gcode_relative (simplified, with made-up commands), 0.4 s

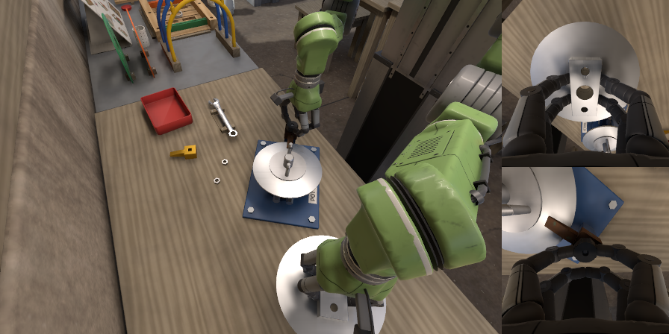R 267 -58 911, 0 0 -100, -6 -100 0, 22, tips 18 -19 131, 18 20 131, -18 6 130, -18 -6 130. L 474 317 975, 0 -1 -100, 78 -62 0, 35, tips 18 24 146, 18 -26 146, -18 -26 146, -18 25 146. Base. Camera 631 332 1416, -29 -52 -80, -88 48 0

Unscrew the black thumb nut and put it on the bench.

T1 G91 G1 X2.9 Y-10.6 Z0.2 A0.1 B0.2 C34.8 S23.7
T1 M100 (thumb) -0.9 -10.1 4.4
T1 M100 (index) -1.0 14.9 7.0
T1 M100 (middle) 0.0 12.9 7.3
T1 M100 (ring) 0.0 -12.9 7.3
T2 G91 G1 X0.0 Y0.0 Z0.0 A0.0 B0.0 C0.0 S19.9
